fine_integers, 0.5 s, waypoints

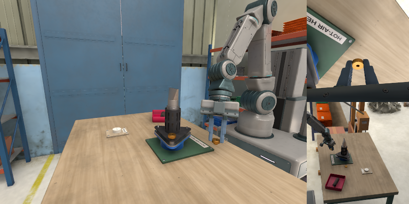R 438 108 61, 26 23 -94, -67 74 0, 22. Camera 797 419 270, -40 -90 -20, -91 40 0
43781,10813,6099,-10067,26214,1782,2206

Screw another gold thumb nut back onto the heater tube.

47108,1440,9978,-4852,27504,895,1784
